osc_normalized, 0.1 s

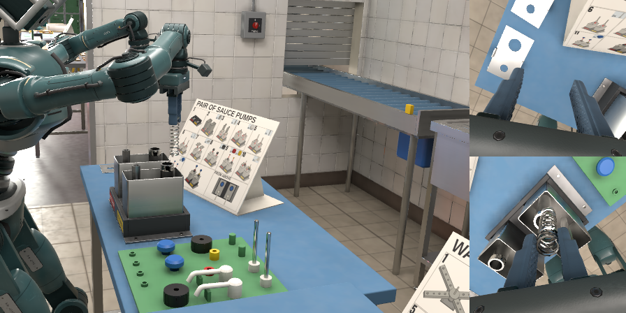R 430 -79 308, 1 0 -100, -36 -93 0, 23. L 369 410 317, 15 6 -99, 42 -91 1, 53. Base. Camera 318 -1485 623, 18 94 -28, 98 -18 4

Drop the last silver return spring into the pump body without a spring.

[-0.030, 0.036, -0.026, 0.000, 0.000, 0.000, 0.77, 0.000, 0.000, 0.000, 0.000, 0.000, 0.000, 0.04, 0.000, 0.000, 0.000]
